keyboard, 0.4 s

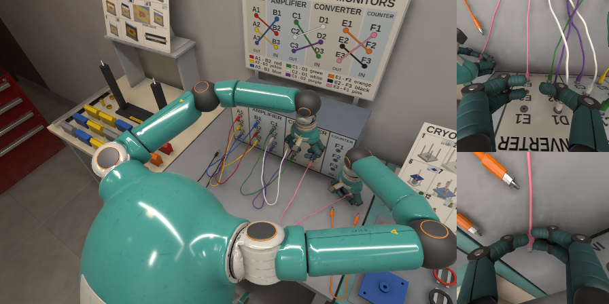R 332 864 535, 7 99 9, -47 -5 88, 3, tips 0 -14 131, 12 6 131, -12 6 132. L 185 709 617, 8 99 11, -83 0 56, 17, tips 0 18 130, 12 -17 130, -12 -17 130. Base. Camera 868, -7 74 67, 100 10 0

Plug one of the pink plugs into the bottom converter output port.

R> d6 f3 s2 z3 thumb 0 -13 6 index 0 17 5 middle 0 19 4 L> a4 r21 s2
